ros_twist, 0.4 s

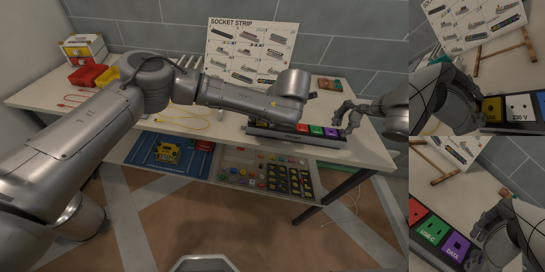R 553 -504 920, -1 0 -100, 98 -18 -1, 38, tips 13 17 135, 25 70 135, 7 72 135, -11 43 71. L 607 -221 921, 0 1 -100, -97 -23 0, 25, tips 16 -36 133, 25 -74 135, 6 -80 136, -11 -43 69. Base. Camera 134 -6 1366, 66 -2 -75, -3 -100 0

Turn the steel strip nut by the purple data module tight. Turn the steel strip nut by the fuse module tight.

right_twist: {linear: {x: -0.075, y: -0.066, z: 0.001}, angular: {x: 0.00, y: 0.00, z: 0.00}}
right_gripper: {position: 0.027}
right_thumb: {thumb_x: 0.000, thumb_y: 0.002, thumb_z: 0.001}
right_index: {index_x: 0.000, index_y: 0.000, index_z: 0.000}
right_middle: {middle_x: 0.000, middle_y: 0.002, middle_z: 0.001}
right_ring: {ring_x: 0.000, ring_y: 0.000, ring_z: 0.000}
left_twist: {linear: {x: 0.041, y: 0.093, z: -0.001}, angular: {x: 0.00, y: 0.00, z: 0.00}}
left_gripper: {position: 0.029}
left_thumb: {thumb_x: 0.000, thumb_y: 0.004, thumb_z: 0.000}
left_index: {index_x: 0.001, index_y: 0.002, index_z: -0.001}
left_middle: {middle_x: 0.000, middle_y: 0.000, middle_z: 0.000}
left_ring: {ring_x: 0.000, ring_y: 0.000, ring_z: 0.000}
cmd_vel: {linear: {x: 0.000, y: 0.000}, angular: {z: 0.000}}
